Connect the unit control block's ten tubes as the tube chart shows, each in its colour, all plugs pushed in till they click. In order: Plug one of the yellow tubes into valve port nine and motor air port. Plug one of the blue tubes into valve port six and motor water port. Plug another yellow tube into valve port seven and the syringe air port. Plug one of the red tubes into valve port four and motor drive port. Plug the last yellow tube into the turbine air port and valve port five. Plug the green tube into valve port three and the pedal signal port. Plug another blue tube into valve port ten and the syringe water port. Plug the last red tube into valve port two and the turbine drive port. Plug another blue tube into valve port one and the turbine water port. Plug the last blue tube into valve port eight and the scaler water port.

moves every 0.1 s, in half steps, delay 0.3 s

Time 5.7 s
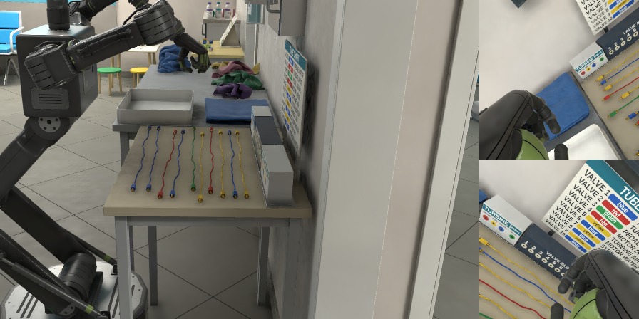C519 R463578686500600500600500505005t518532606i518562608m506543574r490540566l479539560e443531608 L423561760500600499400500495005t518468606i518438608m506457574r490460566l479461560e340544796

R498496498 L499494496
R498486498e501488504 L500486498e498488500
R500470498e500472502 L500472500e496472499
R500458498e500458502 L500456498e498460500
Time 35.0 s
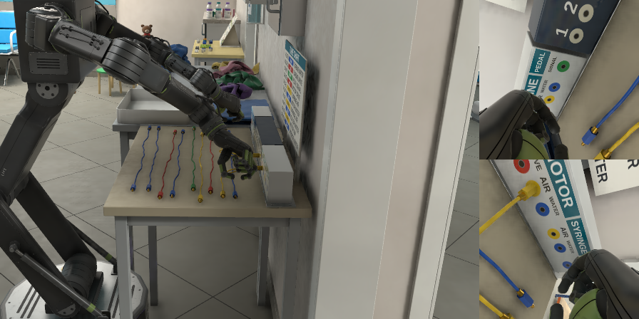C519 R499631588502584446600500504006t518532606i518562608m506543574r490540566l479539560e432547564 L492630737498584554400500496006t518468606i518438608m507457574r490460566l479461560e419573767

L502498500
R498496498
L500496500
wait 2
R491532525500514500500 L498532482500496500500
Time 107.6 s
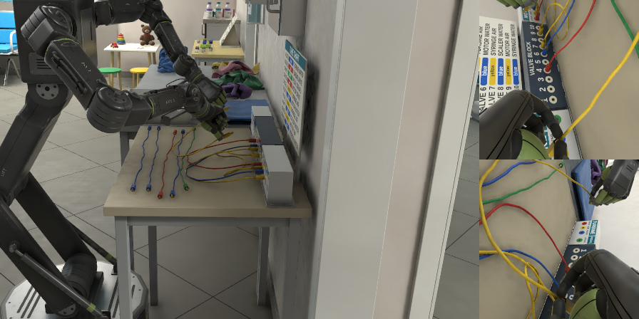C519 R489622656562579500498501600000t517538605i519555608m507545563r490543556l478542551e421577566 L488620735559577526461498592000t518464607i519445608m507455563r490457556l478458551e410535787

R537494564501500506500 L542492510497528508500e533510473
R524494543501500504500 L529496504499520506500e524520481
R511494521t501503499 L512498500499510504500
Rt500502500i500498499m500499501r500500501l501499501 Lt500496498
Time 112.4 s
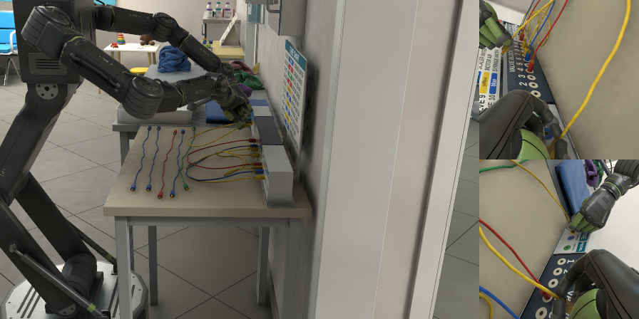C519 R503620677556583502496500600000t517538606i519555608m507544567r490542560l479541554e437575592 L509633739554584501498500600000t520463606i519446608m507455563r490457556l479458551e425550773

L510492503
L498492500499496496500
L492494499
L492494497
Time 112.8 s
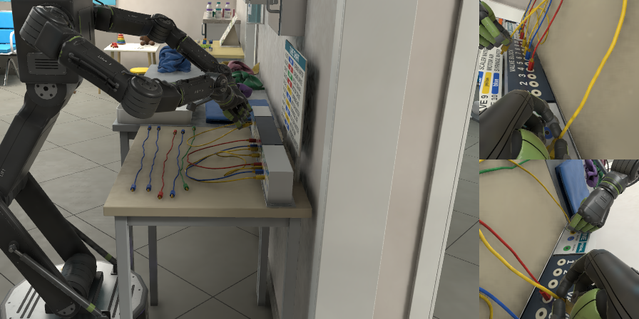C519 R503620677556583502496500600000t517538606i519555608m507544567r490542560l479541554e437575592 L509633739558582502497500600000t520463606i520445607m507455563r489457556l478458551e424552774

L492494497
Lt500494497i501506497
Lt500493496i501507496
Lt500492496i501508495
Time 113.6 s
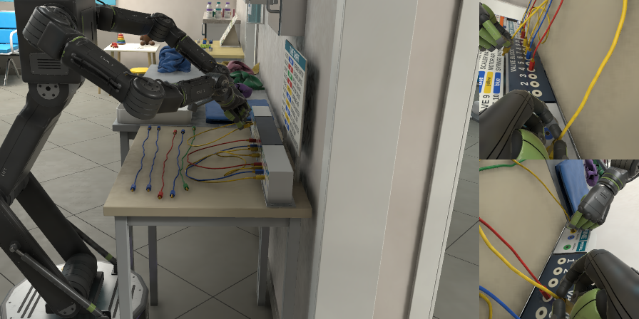C519 R503621677555583502496500600000t517538606i519555608m507544567r490542560l479541554e437575591 L509633739559581503495500600000t518463607i519446609m507455563r489457556l478458551e421550777

R427518496500500518500 L488474502t500506501i499493500r500501506
R429538498498500518500 L483466510t500503499r500500504l500500504
R445556497498500518500 L478460515t500501499i500499500m499500502
R464568501500498518500e491520509 L476460517r500500501
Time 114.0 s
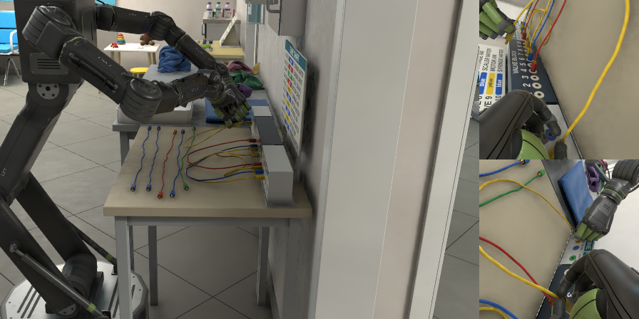C519 R492620677548587502496500600000t517538606i519555608m507544567r490542560l479541554e435576588 L508631739559581502496500600003t517466607i518440608m507457571r490460563l479461557e421549777

R482568500500498516500e498514516 L478460517
R500554500500500512500 L478460515m500499501
R508536499499500508500 L481466511
R504524499501500504500 L489480506
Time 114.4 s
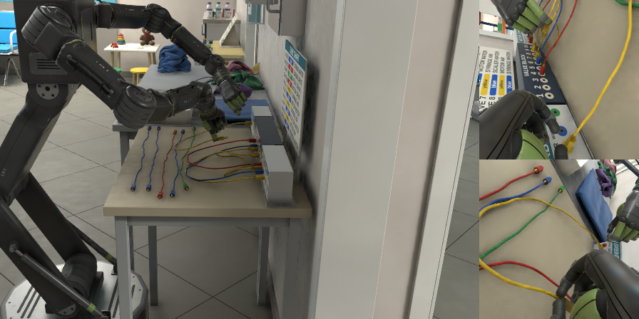C519 R481634677536593502495500600000t517538606i519555608m507544567r490542560l479541554e432580587 L503623742559581503495500600006t517468606i518438608m506457573r490460566l479461560e417543782

R500514498t501501499m500500501r500499501l500500501
Rt501499500i500501500m500500502r500500502l501499502
Rt500496501i499505500m499501504r499501503l501498503
Rt500495500i499506500r499501503l500498503
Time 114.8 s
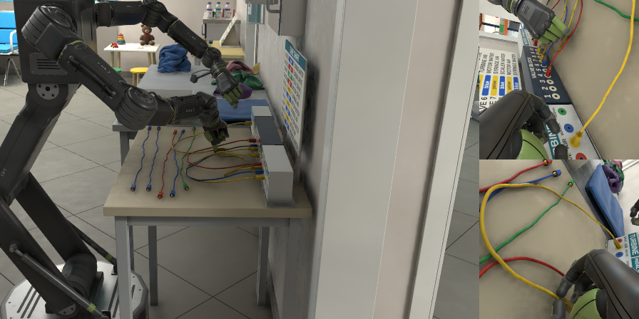C519 R482642677531595501495500600000t517538606i519555608m507544567r490542560l479541554e432582591 L500618745559581502495500600006t517468606i518438608m506456574r490460566l479461560e413538786

Rm500500502r500500502l500499502
Rm500500502r500500502l500500502
R500490498i500501500r500499501
R500476498m500500502r500499501
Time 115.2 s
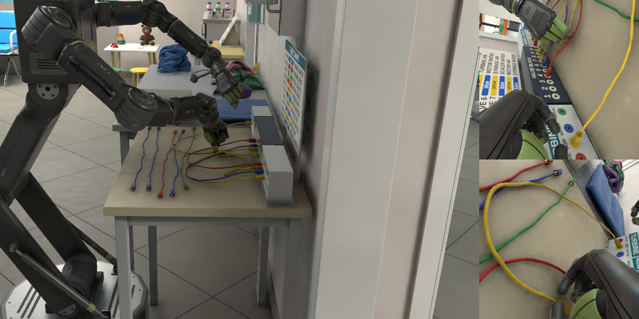C519 R483642677531595501495500600004t517534606i518560608m506545571r490542563l479539558e431583591 L500618745559581502495500600006t517468606i518438608m506456574r490460566l479461560e413538786

R502466498499500494500r500499501
R508464499501500480500m500499501
R514464498502500469500m500499501r500499501
R516464498501500466500
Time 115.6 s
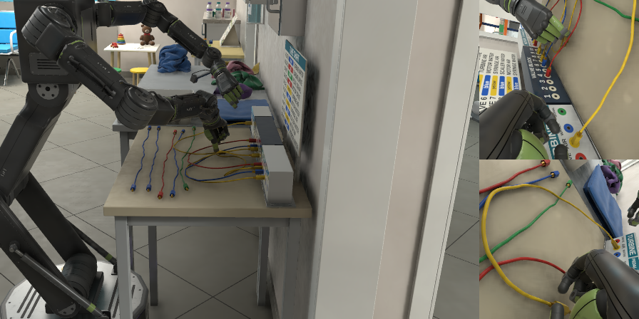C519 R483639677532595501495500600006t517533606i518562608m506545573r490541565l479539559e432582591 L500618745559581502495500600006t517468606i518438608m506456574r490460566l479461560e413538786

R512470498502500471500
R504484499
R500494500
hold
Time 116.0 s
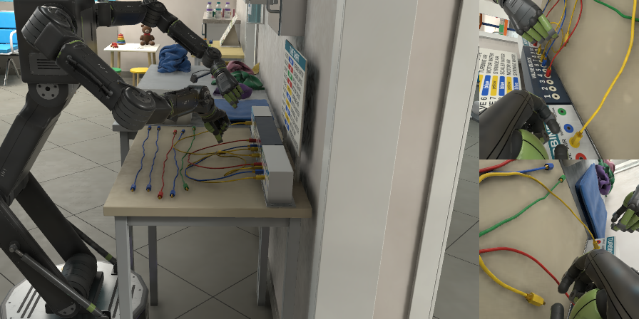C519 R487631677551586502495500600005t517532606i518562608m506544574r490540566l479539559e431581587 L500618745559581502495500600006t517468606i518438608m506456574r490460566l479461560e413538786

hold
R491508495500488498500
R487520492500478498500
R486526490500474500500
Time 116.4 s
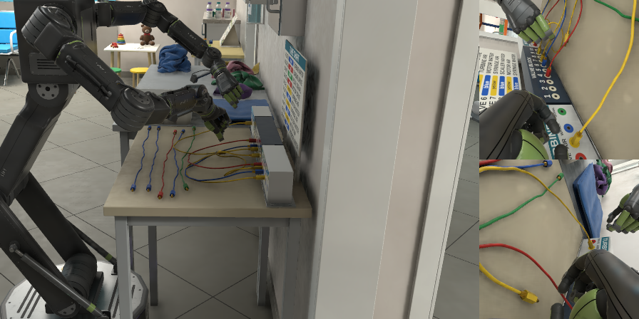C519 R488630677554584502495500600005t517532606i518562608m506544574r490540566l479539559e430582586 L500618745559581502495500600006t517468606i518438608m506456574r490460566l479461560e413538786

R485524490500474502500
R485524490500474500500
R487524492502476500500
R491522495502484500500
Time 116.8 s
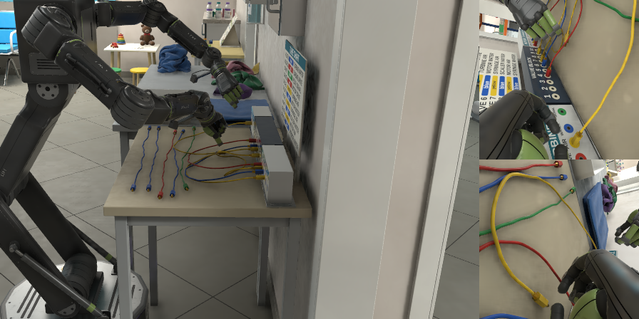C519 R485635676554584511480501598005t517532606i518562608m506544574r490540566l479539559e431580584 L500618745559581502495500600006t517468606i518438608m506456574r490460566l479461560e413538786

R495520497
R496516499
R498510498
R498504500
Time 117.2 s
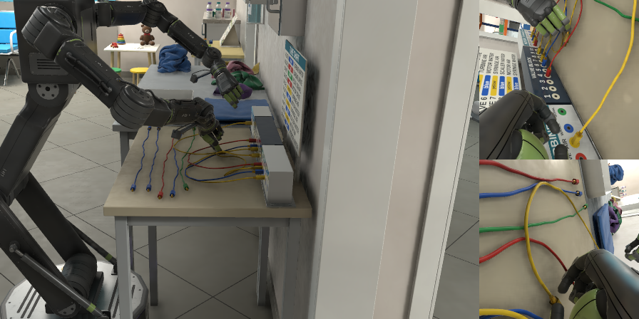C519 R483640676552584519466500594005t517532606i518562608m506544574r490540566l479539559e431579584 L500618745559581502495500600006t517468606i518438608m506456574r490460566l479461560e413538786

hold
hold
hold
R500500498
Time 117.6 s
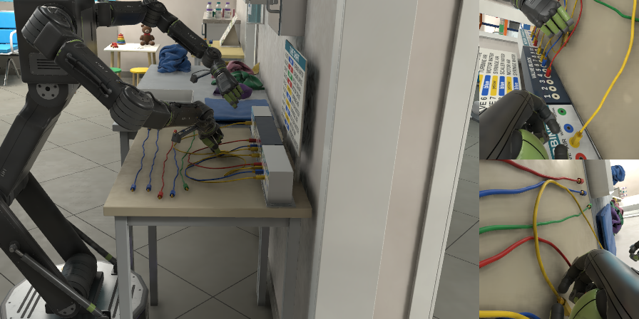C519 R483642676552584519466500594005t517532606i518562608m506544574r490540566l479539559e430581585 L500618745559581502495500600006t517468606i518438608m506456574r490460566l479461560e413538786

R502502500t500505501i500495500
Rt500505500
Rt500504500i500495500
Ri500495500
Ri500495500
Rt500499500i500498500
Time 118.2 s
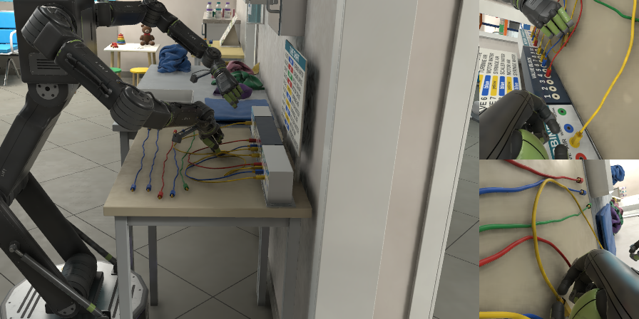C519 R483643676552584519466500594000t517536607i518559608m506544574r490540566l479539559e430581585 L500618745559581502495500600006t517468606i518438608m506456574r490460566l479461560e413538786

Rt500501499i500498499
Rt501504497i501495497m500500497r500500497l500501498
Rt501506497i501493497l501500497
R500500498m500500497r500500497l501500497
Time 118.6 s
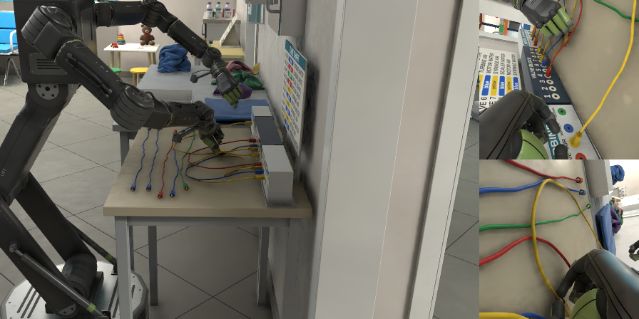C519 R483642676551584519466500594000t517536607i519555608m506543574r490540566l479539559e430581585 L500618745559581502495500600006t517468606i518438608m506456574r490460566l479461560e413538786

R502500498m500500497r500500497l501501498
R504502497m500500497r500500497l501500498
Rm500500497r500500497l500500498
hold
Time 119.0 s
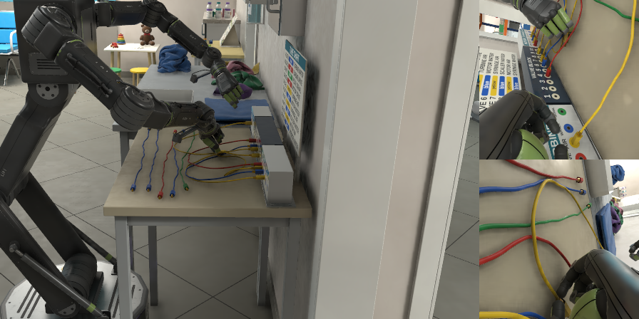C519 R484643676551584519466500594000t517536606i519555608m506544571r490540563l479539557e430581585 L500618745559581502495500600006t517468606i518438608m506456574r490460566l479461560e413538786

Rm500500497r500501497l500500498
R500500498
R498496498501502494500i501494497m500500497r500501498l500501498
R496488499504504487500r500501498
R492474499507506479500t501504498i501496498m500501498l500501499
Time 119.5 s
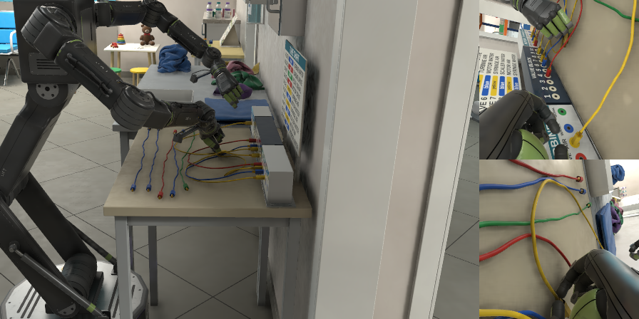C519 R484643676552584519466500594000t518536606i519554608m506544567r490540559l479539554e431581586 L500618745559581502495500600006t517468606i518438608m506456574r490460566l479461560e413538786

R490460503509510475500t500503499i500497499m500501500r500501500l500501500
R497442505506514483500m500500502r500500502l500500502
R511430505503518494500m500500503r500500503
R535428503500520500500m500500503l501500502
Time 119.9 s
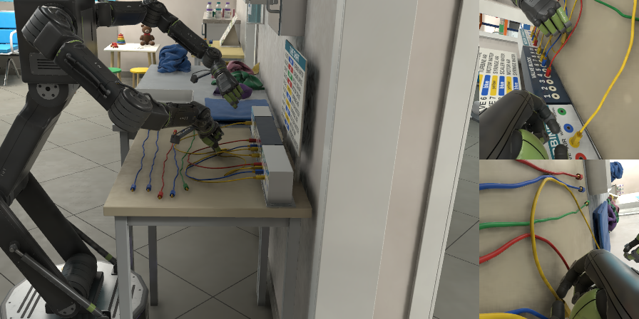C519 R484640676559578519469500595000t518536607i519554608m507544564r490541557l478540552e429582583 L501618745559581502495500600006t517468606i518438608m506456574r490460566l479461560e413538786

R555436501499520506500
R565452501498520512500
R564468499496518517500
R550482499498514516500
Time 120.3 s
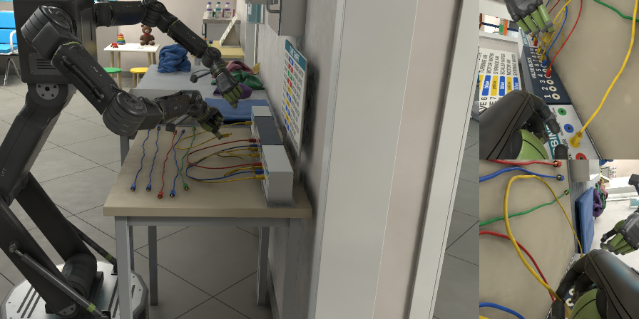C519 R487626677567573513481500598000t517536607i519554608m507544566r490541559l478540554e427583582 L500618745559581502495500600006t517468606i518438608m506456574r490460566l479461560e413538786

R534490499500508514500
R516494500499504508500
R504494497500502502500
R496498499
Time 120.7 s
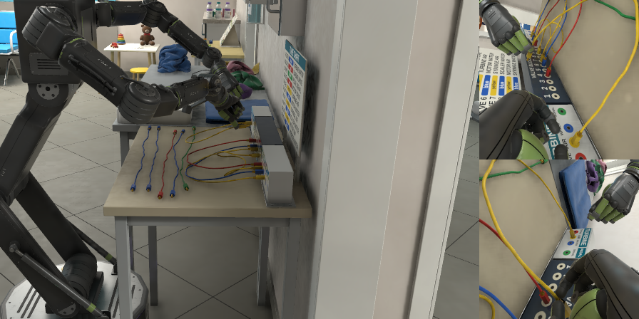C519 R501620677559581503494500600000t517536607i519554608m507544567r490542560l479541554e435577590 L501618745559581502495500600006t517468606i518438608m506456574r490460566l479461560e413538786

hold
hold
hold
R500512498500498502500
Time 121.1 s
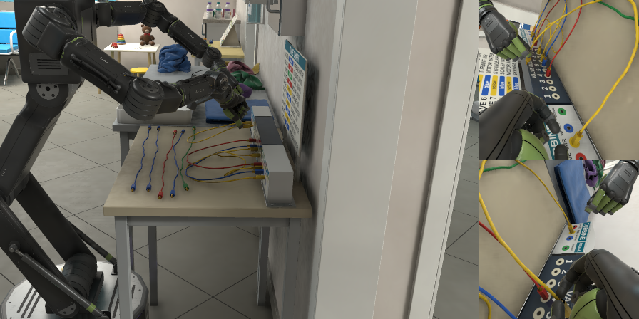C519 R503619677556583502496500600000t517536607i519554608m507544567r490542560l479541554e436576592 L500618745559581502495500600006t517468606i518438608m506456574r490460566l479461560e413538786

R500528498501498504500
R502544500499498506500
R504552499499496508500
R504548499501496508500
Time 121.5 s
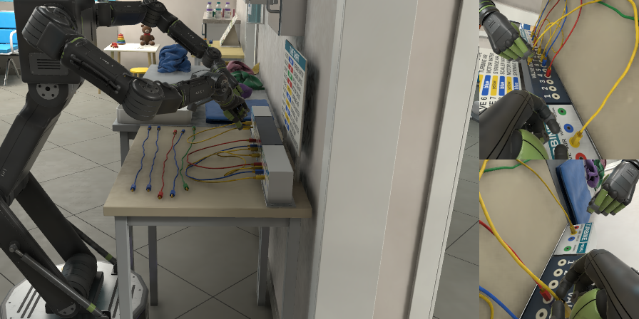C519 R503622677555583502495500600000t517536607i519554608m507544567r490542560l479541554e436576592 L500618745559581502495500600006t517468606i518438608m506456574r490460566l479461560e413538786

R504534497501498506500
R500516498
hold
hold
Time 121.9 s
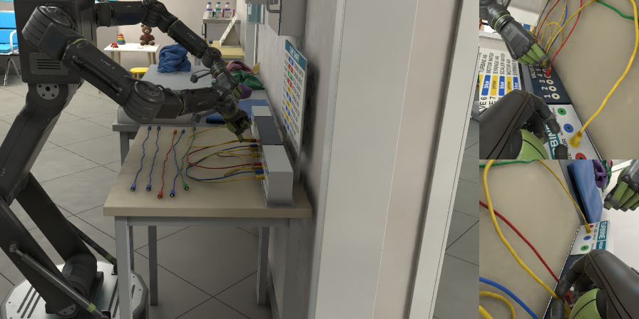C519 R504632678550587503493500600000t517536607i519554608m507544567r490542560l479541554e436579596 L500618745559581502495500600006t517468606i518438608m506456574r490460566l479461560e413538786

hold
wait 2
R504498497
R508500497
R508498499
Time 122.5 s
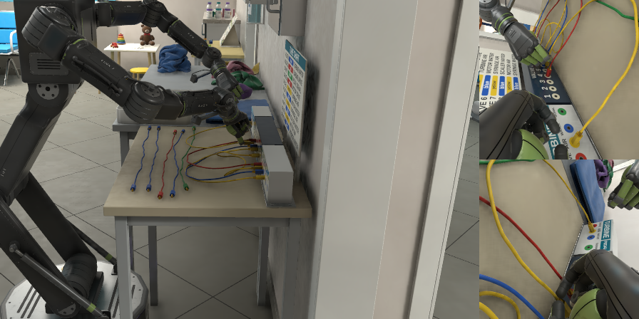C519 R504634678549587503493500600000t517536607i519554608m507544567r490542560l479541554e436579597 L500618745559581502495500600006t517468606i518438608m506456574r490460566l479461560e413538786

R508498499
R506496499
R506496499
R510496499
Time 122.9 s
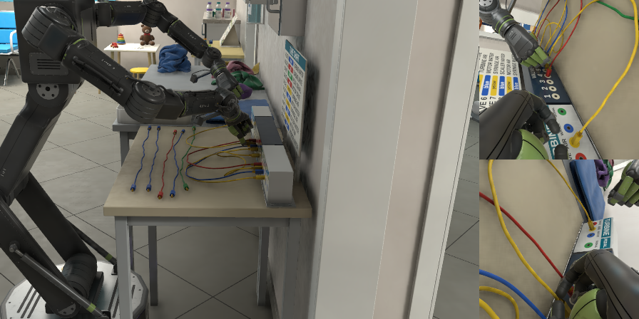C519 R506634677549587503493500600000t517536607i519554608m507544567r490542560l479541554e436579598 L500618745559581502495500600006t517468606i518438608m506456574r490460566l479461560e413538786

R512498498500500500500
R510498497t500504498i501496498
hold
Rt499505498m500500499r499500499
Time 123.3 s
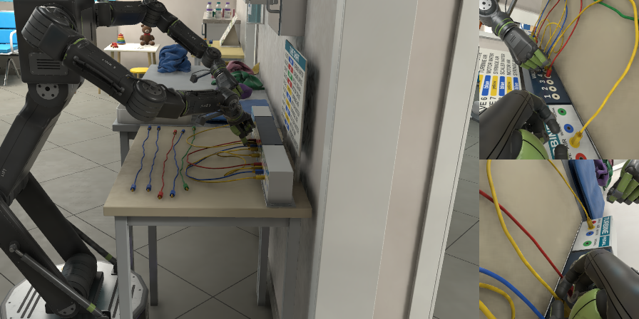C519 R508634678549587503493500600000t519536607i519554608m507544567r490542560l479541554e437579601 L500618745559581502495500600006t517468606i518438608m506456574r490460566l479461560e413538786

R502498498500500500500i501495497m500500498l500500499
Rt499506497m500500497r500501498l500500498
R504498497500500498500t499507497i501494497r500501498
R514496496501502492500t499509495i501492495r500501498l500501498
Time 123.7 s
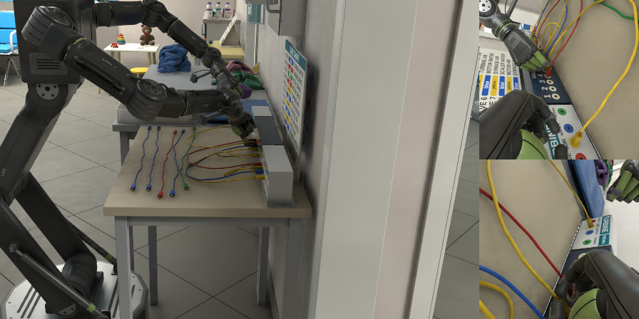C519 R509634678549587503493500600000t519536607i519554608m507544567r490542559l479541554e437579601 L500618745559581502495500600006t517468606i518438608m506456574r490460566l479461560e413538786

R523496493502504484500m500501499
R533496491502504482500t499509495r500501499
R539496491500504486500
R533498489m500500499e507490509
